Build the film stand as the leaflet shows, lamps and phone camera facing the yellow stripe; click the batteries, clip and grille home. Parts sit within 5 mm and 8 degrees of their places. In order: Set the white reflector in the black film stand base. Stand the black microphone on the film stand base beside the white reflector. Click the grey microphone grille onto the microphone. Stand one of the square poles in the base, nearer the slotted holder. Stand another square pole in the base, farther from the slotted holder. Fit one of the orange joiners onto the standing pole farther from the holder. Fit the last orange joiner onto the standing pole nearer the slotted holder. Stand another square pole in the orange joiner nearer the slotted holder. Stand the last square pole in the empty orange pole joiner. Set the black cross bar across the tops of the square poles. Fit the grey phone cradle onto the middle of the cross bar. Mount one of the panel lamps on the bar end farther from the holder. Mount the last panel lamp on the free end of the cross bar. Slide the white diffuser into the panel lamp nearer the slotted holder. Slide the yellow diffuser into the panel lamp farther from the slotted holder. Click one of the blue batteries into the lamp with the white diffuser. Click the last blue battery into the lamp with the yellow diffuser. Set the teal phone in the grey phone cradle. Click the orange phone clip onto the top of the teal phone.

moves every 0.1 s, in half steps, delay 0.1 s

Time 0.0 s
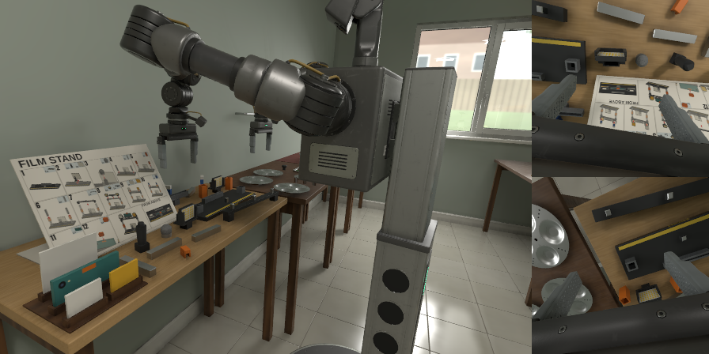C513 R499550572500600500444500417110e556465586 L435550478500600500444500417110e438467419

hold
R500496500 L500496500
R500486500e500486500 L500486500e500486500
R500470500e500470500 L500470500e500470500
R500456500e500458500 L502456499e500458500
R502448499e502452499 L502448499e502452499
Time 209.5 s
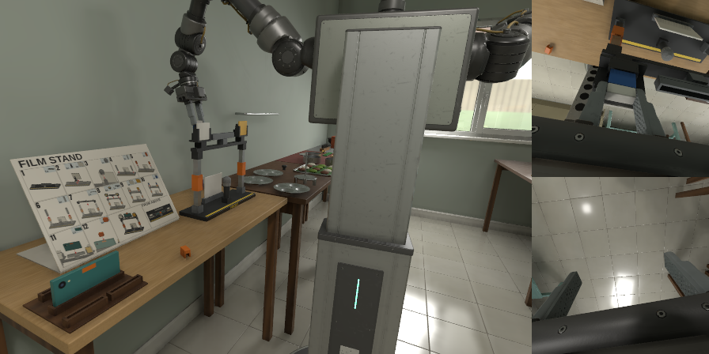C513 R679516552500600500405500532110e707430501 L442519516525596488543500590035e455398498

hold
hold
hold
L500500500500500500513
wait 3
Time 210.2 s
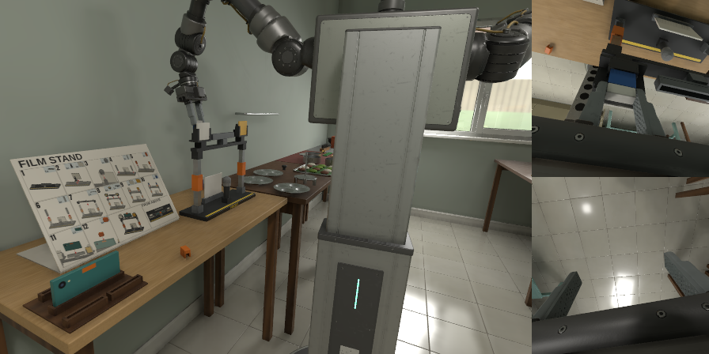C513 R679516553500600500405500532110e707430501 L442519517525596488543500590035e455398499

hold
hold
hold
hold
hold
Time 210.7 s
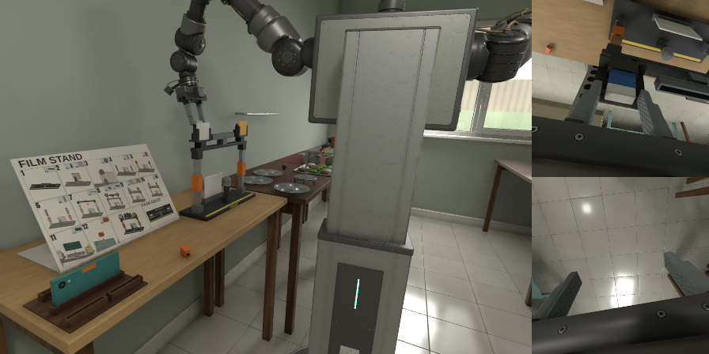C513 R679516553500600500405500532110e707430501 L442519517525596488543500590048e455398499

hold
L500494498
L500482500
L500470506500498500500
L500458516500492500500
L496458534500482500494
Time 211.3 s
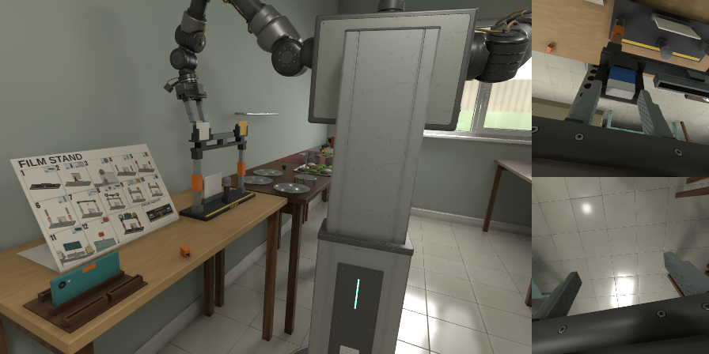C513 R679516553500600500405500532110e707430501 L442515517525596488542500591048e457395497

L492462556500470500500
L489478574500460498500
L487498588500452498500
L487520592500446500500
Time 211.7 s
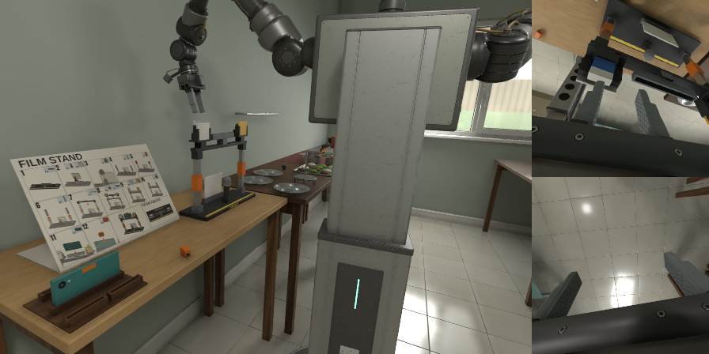C513 R679516552500600500405500532110e707430501 L440509530528596494521500598042e456397497

L487538588500444500500
L489552580500444500500e456558520
L489566576500444500500
L489572572500444502500
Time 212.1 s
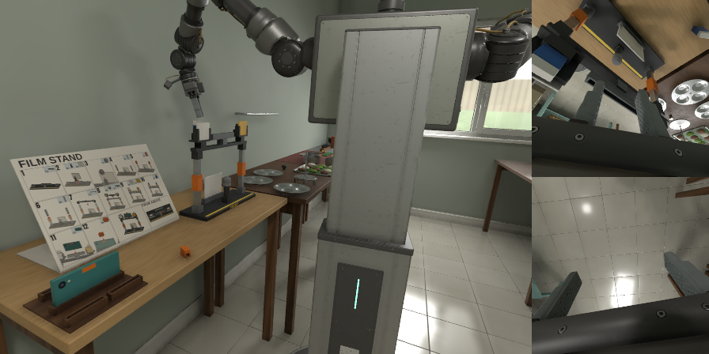C513 R679516552500600500405500532110e707431501 L437519549528596506476501597042e446409501

L489574574502444502500
L487574572502444502500
L487574570500446502500
L487574570500444502500
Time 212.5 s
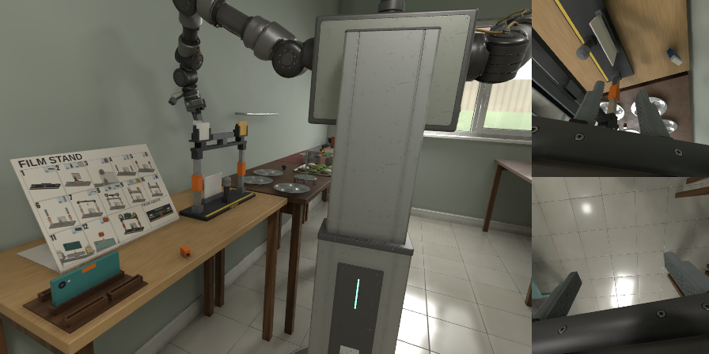C513 R679516553500600500405500532110e707431501 L435532562524596515445501583042e438425506

L487574570500446502500
L489574570502446500500
L487574570502446500500
L485574570500444502500
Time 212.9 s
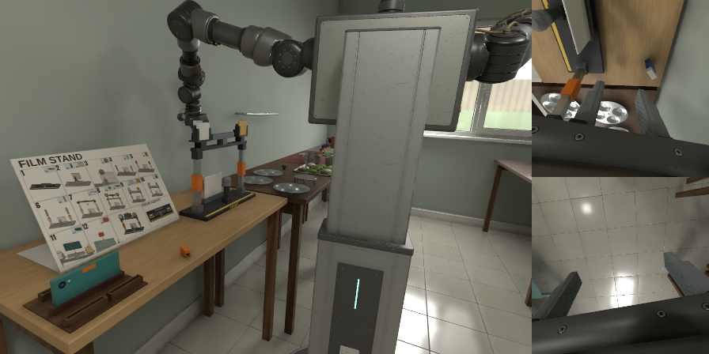C513 R679516553500600500405500532110e707431501 L432548577516596523417501556042e433443513

L485574570500444502500
L485572570500446502500
L485574568500444502500
L484574562500446502500
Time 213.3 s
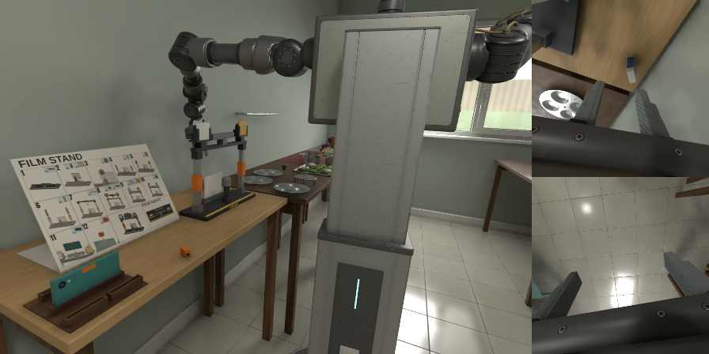C513 R679516553500600500405500532110e707431501 L429563592506596527402501519042e433471519

L488578560500450502500
L492574550500460502500
L496568538500470502500
L494552524500482502500
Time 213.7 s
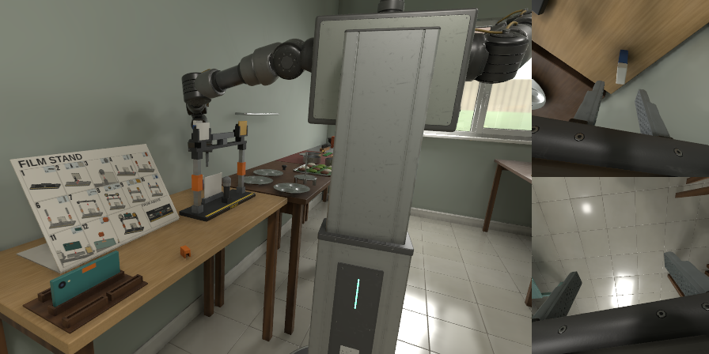C513 R679516553500600500405500532110e707431501 L427579603497596527401501486042e443493529

L496536512500492502500
L496520504
hold
hold
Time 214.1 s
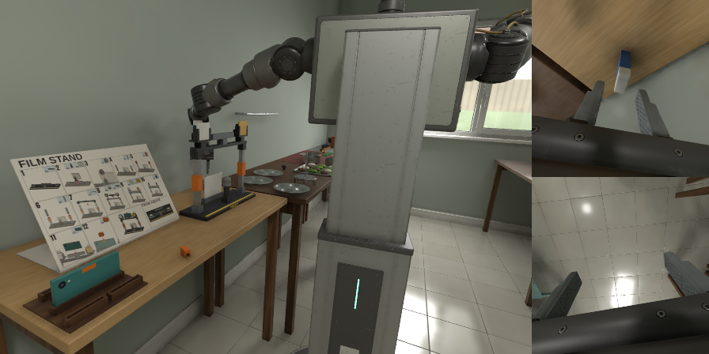C513 R679516552500600500405500532110e707431501 L426586605495596527402500480042e446497532

L500498500
hold
L500502500
L500506500
L500514500
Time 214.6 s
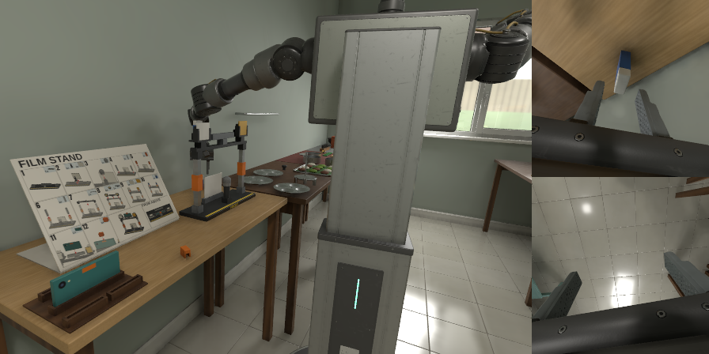C513 R679516553500600500405500532110e707431501 L426586605494596527402500481042e446498532

L500524502502498500500
L500526502
L500522500
L500512500
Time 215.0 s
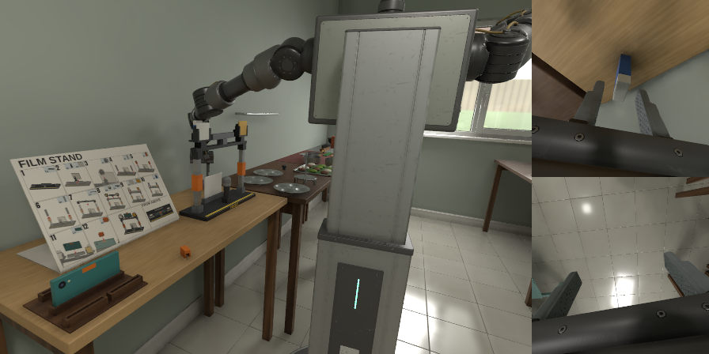C513 R679516553500600500405500532110e707431501 L426591605494596527402500480042e448500533

hold
hold
L500500500500500500460
L500500500500500500460
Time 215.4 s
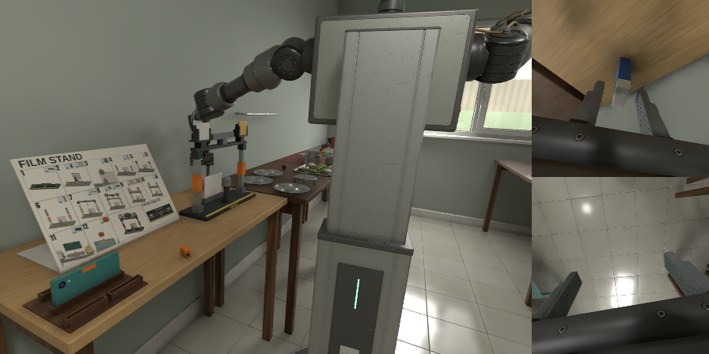C513 R679516552500600500405500532110e707431501 L426592605494596527402500480042e449501533

L500500500500500500460
L500498500500500500470
hold
hold
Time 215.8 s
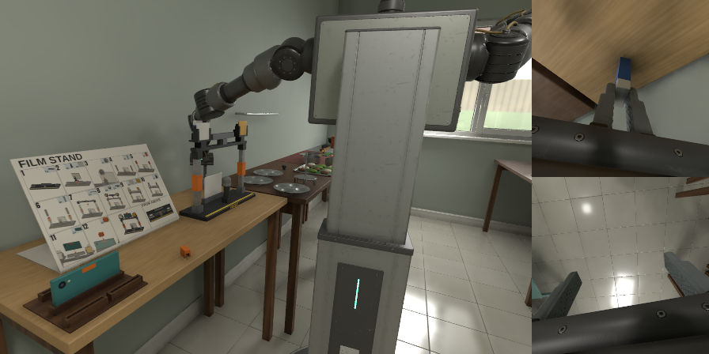C513 R679516553500600500405500532110e707431501 L426592605494596527402500480015e449501533

L500500498
hold
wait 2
L502486500
L502470500500502500500
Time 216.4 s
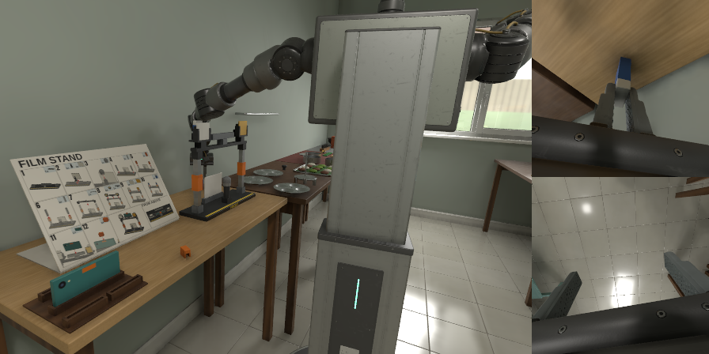C513 R679516553500600500405500532110e707431501 L426592605494596527402500480015e448501533

L508446496500504500500
L516426490500508500500
L528406484500514500500
L538396478498518498500
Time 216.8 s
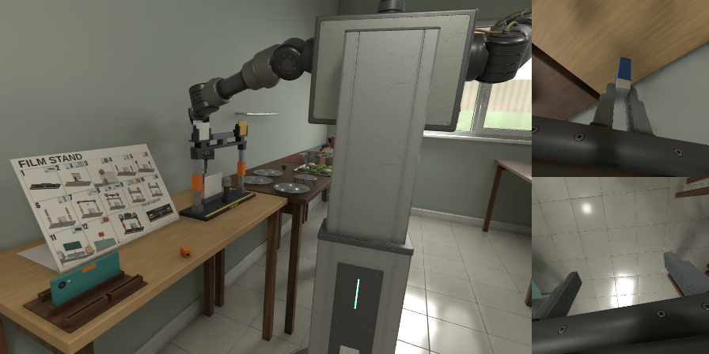C513 R679516553500600500405500532110e707431501 L428580604495596528401499484015e441492527

L546390476498522498500
L550392474500524498500
L550394474500524498500
L550392472500524498500
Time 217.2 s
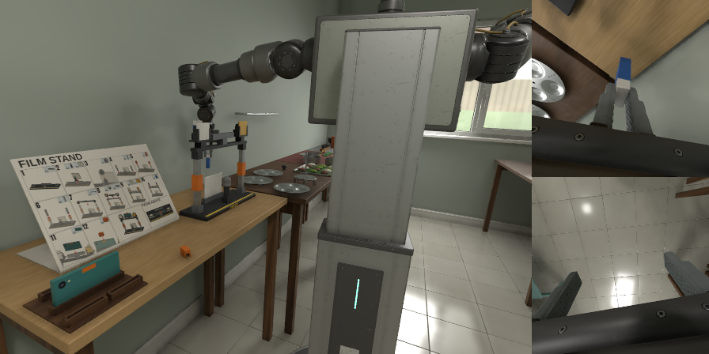C513 R679516553500600500405500532110e707431501 L438558599499596528400500499015e434473521

L550392472498524498500
L554392470498524500500e494408478
L558396470500524498500e498424478
L560402468500524498500e500432476
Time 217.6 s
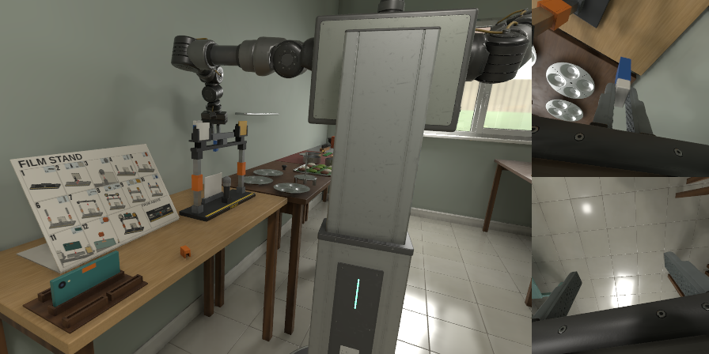C513 R679516553500600500405500532110e707430501 L448536594504596527401499516015e432454516

L564406464500524498500
L568410461500522498500e506434476
L570416461500522498500e510430478
L568426461498522500500e512438484
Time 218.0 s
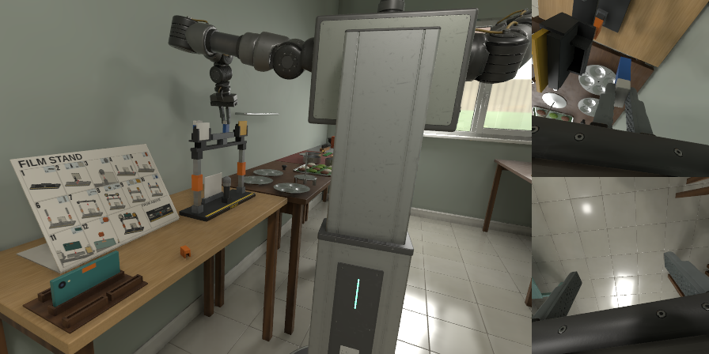C513 R679516553500600500405500532110e707431501 L461517586509596527405500531015e433440511

L558448470498520498500e508460488
L542472478500514498500
L524496490500508498500
L510508494
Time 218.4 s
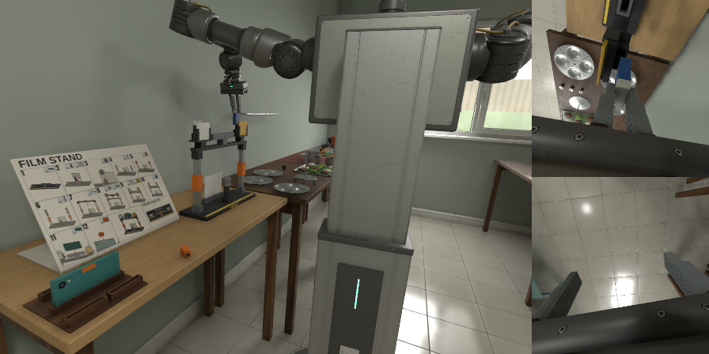C513 R679516552500600500405500532110e707431501 L472508580512596525410500543015e435435510

L502510498
hold
L502500500
hold
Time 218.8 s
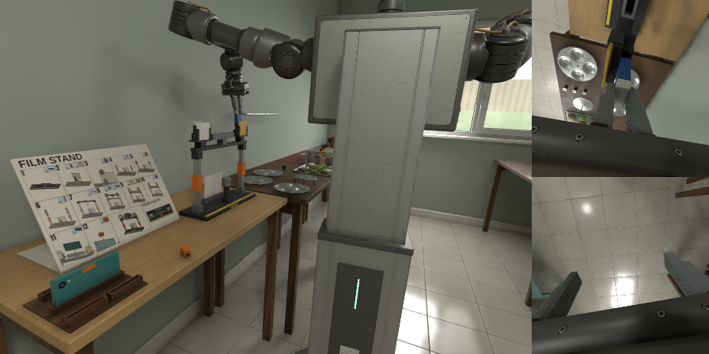C513 R679516553500600500405500532110e707431501 L472510580513596525410501543015e434435510

hold
L500504500
L500508500
L500510500
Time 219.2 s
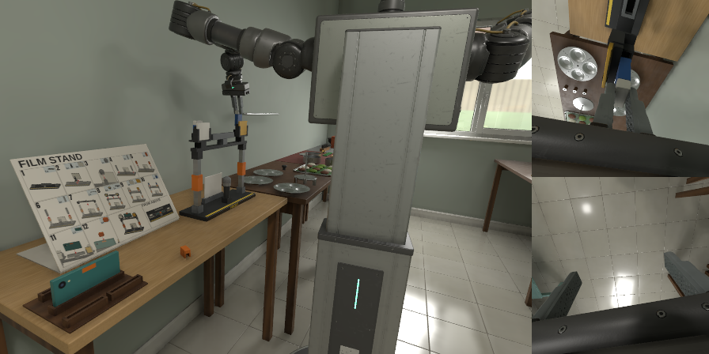C513 R679516553500600500405500532110e707431501 L473511580513596525410501543015e434436510

L500510500
L500508498
L500508498
L500510500
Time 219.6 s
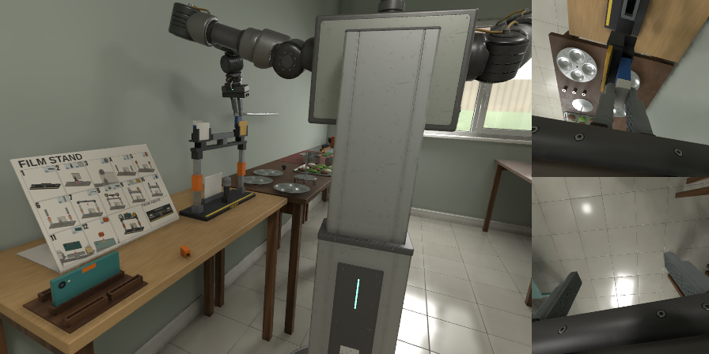C513 R679516553500600500405500532110e707431501 L472512580513596525410501543015e434437510

L500510500
L500510500
L500510500
L500510498
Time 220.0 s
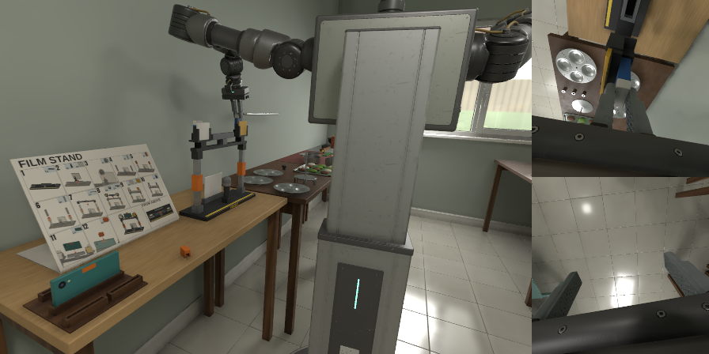C513 R679516553500600500405500532110e707431501 L472515580513596525410501543015e434439511

L500508498
hold
hold
hold
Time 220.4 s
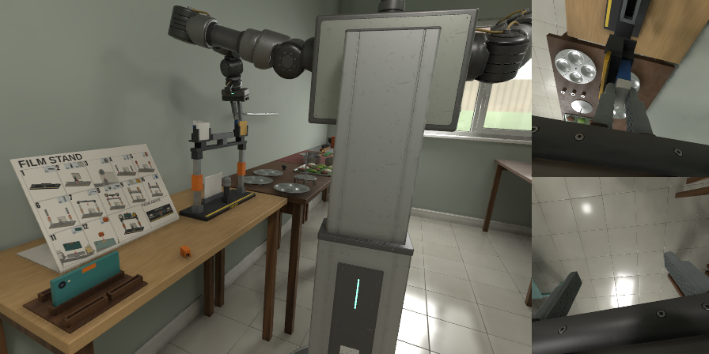C513 R679516552500600500405500532110e707431501 L472516580513596525410501543015e433439511

L502510500
L502516500
L500520500500502500500
L500518500
L500522500
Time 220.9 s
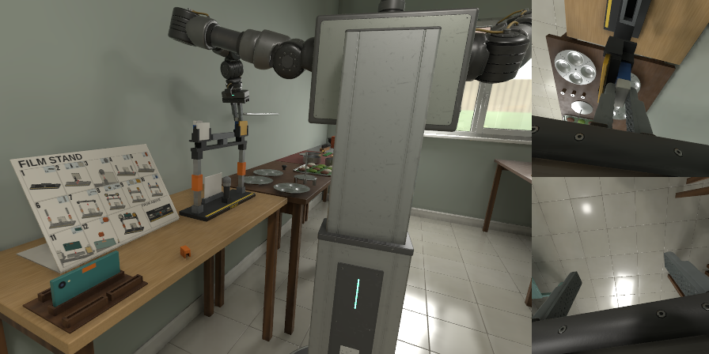C513 R679516552500600500405500532110e707431501 L473518580513596526410500544015e433440511

L500526500
L498526502
L498526500
L498528500
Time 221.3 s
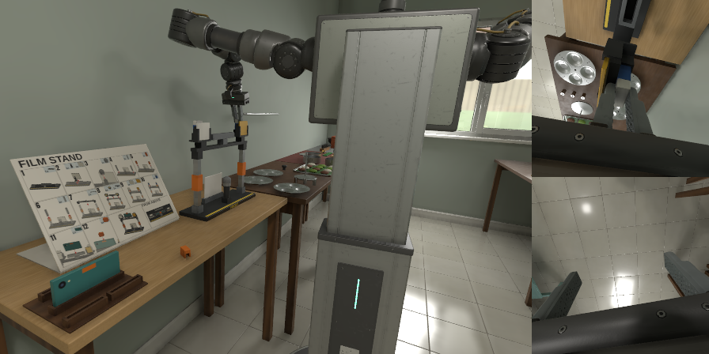C513 R679516552500600500405500532110e707431501 L473519580513596526410500544015e433441511

L498526500
L498516502
L498506502
L498504502
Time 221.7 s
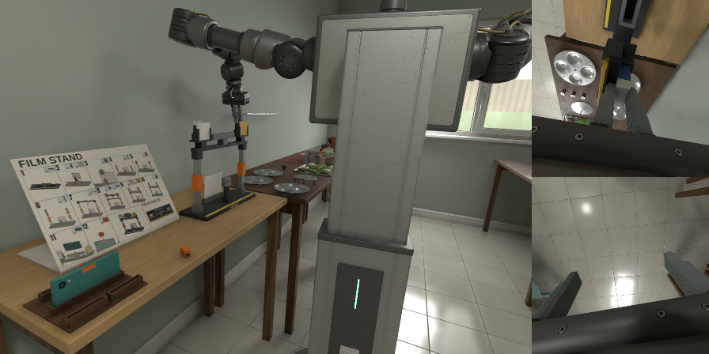C513 R679516552500600500405500532110e707431501 L473519580512596525410500544015e433441511

L498502502
hold
hold
hold
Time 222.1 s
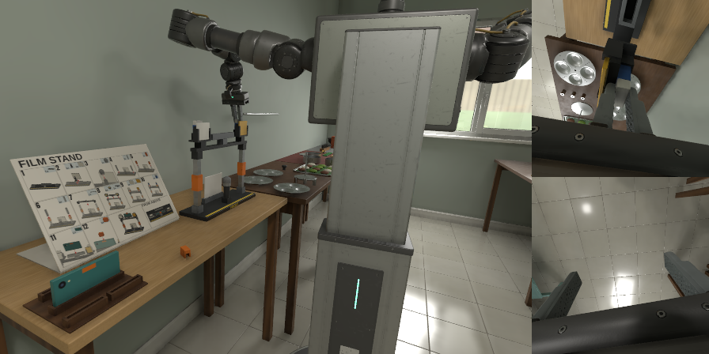C513 R679516552500600500405500532110e707431501 L473519580513596525410500544015e433441511

L500502500
hold
L500500500
hold
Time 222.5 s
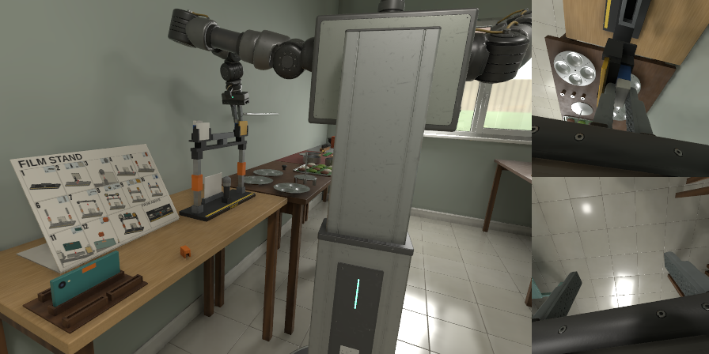C513 R679516552500600500405500532110e707431501 L473519580513596525410500544015e433441511

hold
hold
L500500500500500500510
L500500500500500500507
hold
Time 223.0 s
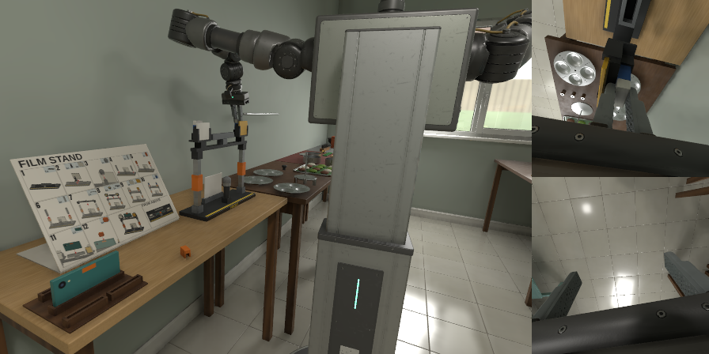C513 R679516552500600500405500532110e707431501 L472519580512596525410500544016e433441511

hold
hold
L500494500
L500486498
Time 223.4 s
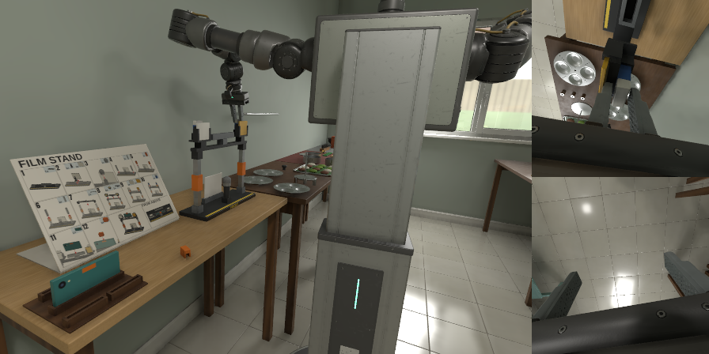C513 R679516553500600500405500532110e707431501 L473519580513596525410500544022e433441511

L500476498
L502472500500500500513
L502472500
L500478500
